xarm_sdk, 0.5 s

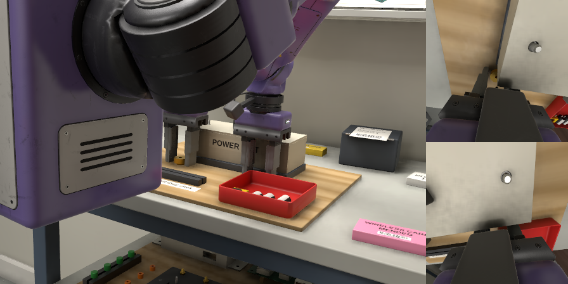R 505 -62 22, 0 0 -100, 11 -99 0, 37. L 486 116 22, 0 1 -100, 11 -99 -1, 37. Base. Camera -258 -519 288, 78 58 -23, 61 -79 5
right.set_servo_cartesian([505.3, -62.3, 21.9, 180.0, -0.1, 6.0])
right.set_gripper_position(337)
left.set_servo_cartesian([486.3, 116.1, 21.9, -179.7, -0.1, 6.5])
left.set_gripper_position(338)
base.move(0.0, 0.0, 0.0)

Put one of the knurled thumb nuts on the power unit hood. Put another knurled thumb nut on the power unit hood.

right.set_servo_cartesian([505.4, -62.1, 21.7, 180.0, -0.1, 6.5])
right.set_gripper_position(192)
left.set_servo_cartesian([486.6, 116.3, 21.8, -179.7, -0.1, 6.5])
left.set_gripper_position(193)
base.move(0.2, 0.0, 0.0)
